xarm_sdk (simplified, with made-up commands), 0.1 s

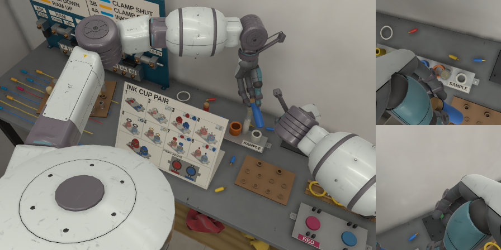R 749 -143 263, 29 43 -85, 80 -60 -3, 43, tips 21 26 154, 34 90 154, 9 90 154. L 770 -12 258, -39 -57 -72, -38 -61 69, 20, tips 22 -36 153, 34 -75 154, 9 -77 155. Base. Camera 40 -209 1059, 51 33 -80, 55 -84 1
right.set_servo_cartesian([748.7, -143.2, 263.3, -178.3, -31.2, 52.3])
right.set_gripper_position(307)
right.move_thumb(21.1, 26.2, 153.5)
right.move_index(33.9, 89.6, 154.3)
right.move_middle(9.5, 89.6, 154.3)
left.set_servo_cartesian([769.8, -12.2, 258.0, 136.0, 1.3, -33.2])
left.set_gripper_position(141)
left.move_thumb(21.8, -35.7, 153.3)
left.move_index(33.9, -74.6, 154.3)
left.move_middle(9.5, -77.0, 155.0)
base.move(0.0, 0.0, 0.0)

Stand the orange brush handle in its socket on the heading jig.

right.set_servo_cartesian([774.8, -167.6, 242.9, -176.9, -26.0, 43.9])
right.set_gripper_position(308)
right.move_thumb(21.2, 26.4, 153.7)
right.move_index(33.9, 89.6, 154.2)
right.move_middle(9.5, 89.7, 154.2)
left.set_servo_cartesian([771.2, 14.7, 254.7, 145.8, 0.4, -35.0])
left.set_gripper_position(34)
left.move_thumb(22.4, -50.2, 149.3)
left.move_index(32.6, -69.4, 152.5)
left.move_middle(8.5, -66.0, 150.0)
